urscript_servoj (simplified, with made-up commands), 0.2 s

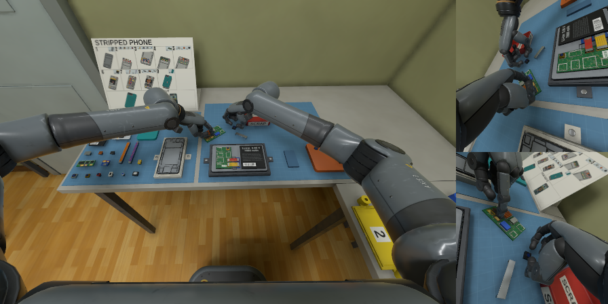R joints 58 34 -57 75 70 -50 -5, 691 -33 813, 1 3 -100, 64 77 3, 6, tips 17 30 108, 25 62 109, 6 44 75, -13 40 66. L joints 66 62 -78 104 78 -41 8, 602 118 827, -4 5 -100, -64 77 6, 0, tips 35 -77 95, 29 -110 121, 6 -40 65, -13 -38 59. Torso joints 590. Base. Head 0 52. Camera 126 0 1338, 62 0 -78, -1 -100 0
right: servoj([1.0131, 0.5903, -0.9980, 1.3088, 1.2136, -0.8712, -0.0826])
right: rq_move(239)
right: set_thumb([0.017, 0.030, 0.108])
right: set_index([0.025, 0.062, 0.109])
right: set_middle([0.006, 0.044, 0.075])
right: set_ring([-0.013, 0.040, 0.066])
left: servoj([1.1580, 1.0893, -1.3652, 1.8164, 1.3608, -0.7202, 0.1382])
left: rq_move(255)
left: set_thumb([0.035, -0.077, 0.095])
left: set_index([0.029, -0.110, 0.121])
left: set_middle([0.006, -0.040, 0.065])
left: set_ring([-0.013, -0.038, 0.059])
set_torso([0.590])
set_base([0.000, 0.000, 0.0000])
set_head([-0.0054, 0.8998])

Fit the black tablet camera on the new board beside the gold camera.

right: servoj([1.0004, 0.5893, -1.0051, 1.3174, 1.1801, -0.8598, -0.0411])
right: set_thumb([0.017, 0.031, 0.107])
left: set_thumb([0.036, -0.077, 0.095])
left: set_index([0.030, -0.110, 0.121])
left: set_ring([-0.013, -0.038, 0.060])
set_base([0.000, 0.000, 0.0005])
set_head([-0.0058, 0.8975])
